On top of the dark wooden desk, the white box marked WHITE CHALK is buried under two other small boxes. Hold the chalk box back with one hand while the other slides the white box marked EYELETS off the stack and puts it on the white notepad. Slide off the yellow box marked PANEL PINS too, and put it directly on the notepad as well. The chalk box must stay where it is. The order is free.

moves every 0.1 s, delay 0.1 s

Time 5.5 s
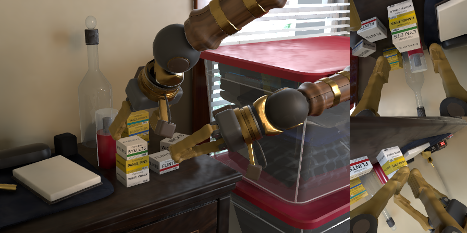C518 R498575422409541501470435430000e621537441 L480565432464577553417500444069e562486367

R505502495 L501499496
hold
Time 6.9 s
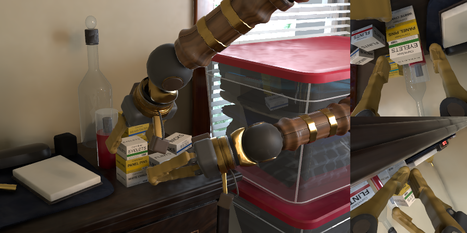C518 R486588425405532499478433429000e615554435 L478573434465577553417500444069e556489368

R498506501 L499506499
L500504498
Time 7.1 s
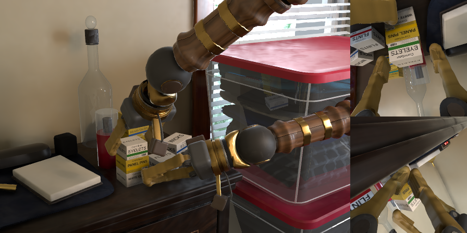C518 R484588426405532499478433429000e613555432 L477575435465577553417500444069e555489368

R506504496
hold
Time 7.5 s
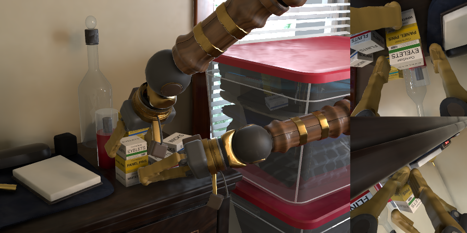C518 R483588427405531500478433429000e611554430 L477575435464577553417500445069e554490368

hold
hold
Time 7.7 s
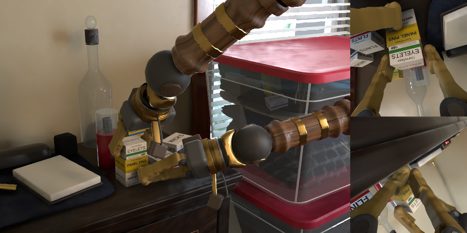C518 R483588427405531500478433429000e611554430 L477575435465577553417500445045e554490368

L499499497
R509505494500499499500 L491499497
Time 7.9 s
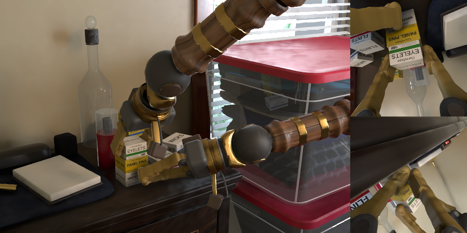C518 R483588427405531500478433429000e611554430 L477575435465577554417500445045e553490368

L481498496
L472498495
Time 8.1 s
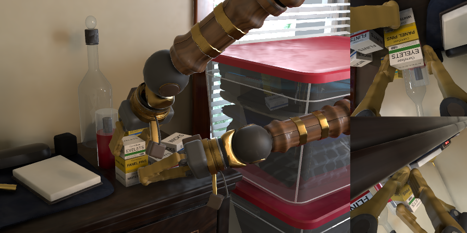C518 R483588427405531499478433429000e611554430 L476575435465577554417500445045e553490368

L466498495500499501500e477534523
L464500495500498500500e475538524
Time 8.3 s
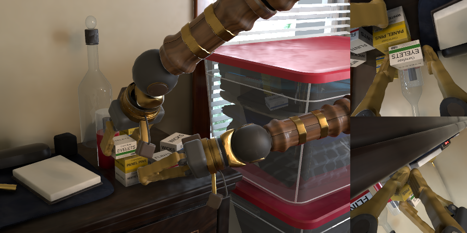C518 R482588427405531499478433429000e611554429 L471575434465577554417500445045e551492368

L461501495500496501500
L456503495500493500500
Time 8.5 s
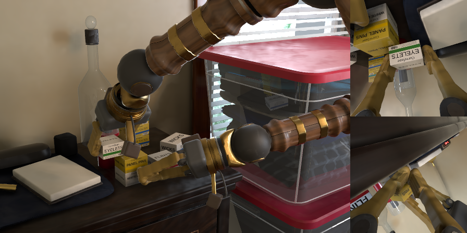C518 R482588427405531499478433429000e611554429 L465575434464577553417500444045e548494370

L450505494501490501500
L447506494501488501500
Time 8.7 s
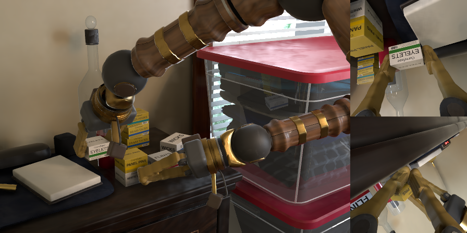C518 R482588427405531499478433429000e611554429 L458576434463577551419500441045e544498371

L447506493501488501500
L453505493501489501500
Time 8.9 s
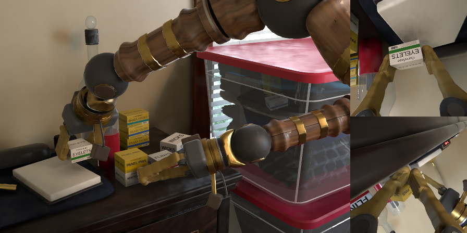C518 R482588427405532499478433429000e611554429 L449577433459577549423500436045e540503373

L462504493500491501500
L476503494
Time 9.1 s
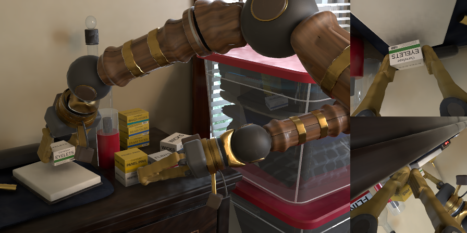C518 R482588427405532499478433429000e611554429 L441578433456577547427500431045e535509374

L489501495501496500500
hold
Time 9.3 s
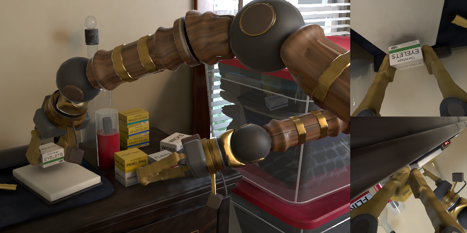C518 R482588427405532499478433429000e611554429 L436579432455577545429500429045e532514375

hold
hold
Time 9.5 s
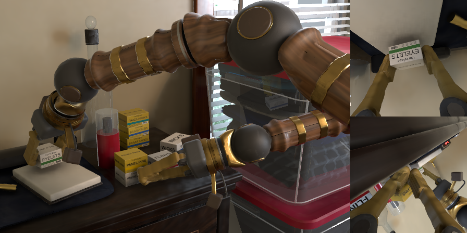C518 R482588427405532499478433429000e611554429 L436579432455577545430501428045e531515375

L502498495500500501500
hold
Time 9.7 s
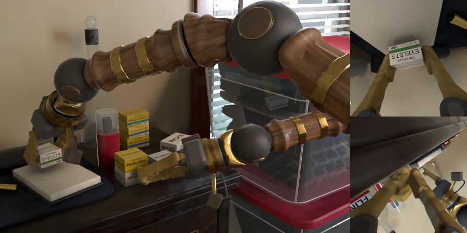C518 R482588427405532499478433429000e611554429 L436579432454577545430501428045e531515375

hold
hold
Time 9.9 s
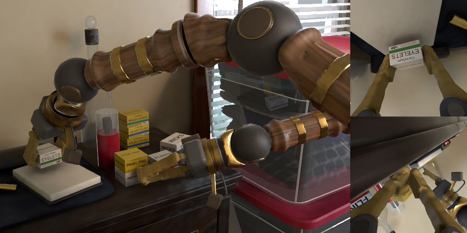C518 R482588427405532499478433429000e611554429 L436579432454577544430500428045e531515375

hold
hold
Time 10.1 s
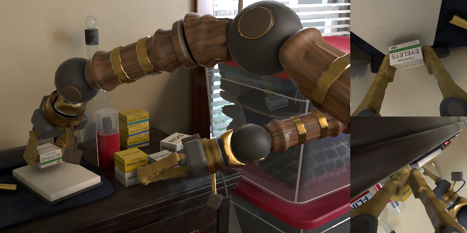C518 R482588427405532499478433429000e611554429 L436579432454577544430500428045e531515375

R511504493
hold
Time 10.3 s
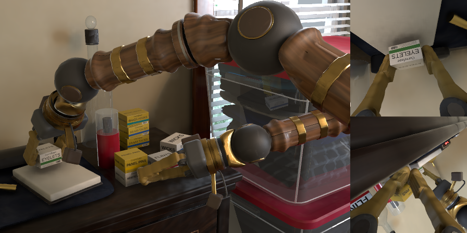C518 R482588427405532499478433429000e611554429 L436579432454577544430500428045e531515375

hold
hold
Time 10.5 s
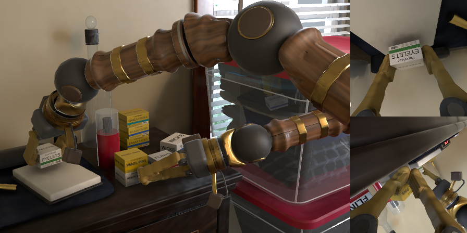C518 R483588427405531499479433429000e611554430 L436579432454577544430500428045e531515375

hold
L502503496
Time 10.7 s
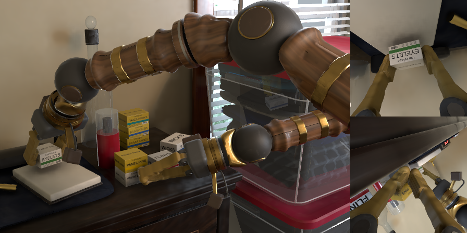C518 R483588427405531499478433429000e611554430 L436579432454577544430500428045e531515375

L502507496
L502509496
